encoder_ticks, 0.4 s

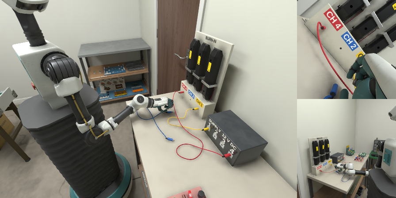R joints -6 13 103 -40 -44 43, 472 -391 33, 39 -44 -81, 80 -28 54, 12, tips 18 28 106, 18 67 108, 7 44 74, -10 40 66, -22 39 59. Torso joints 439. Base. Camera -114 -837 660, 54 60 -59, 72 -69 -3
1981,2201,3224,1589,1543,2534,12,18,28,106,18,67,108,7,44,74,-10,40,66,-22,39,59,439,0,0,2048

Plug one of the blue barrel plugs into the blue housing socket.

2019,2149,3203,1499,1439,2711,13,18,27,107,17,67,108,7,44,74,-10,40,65,-21,39,59,439,0,0,2048
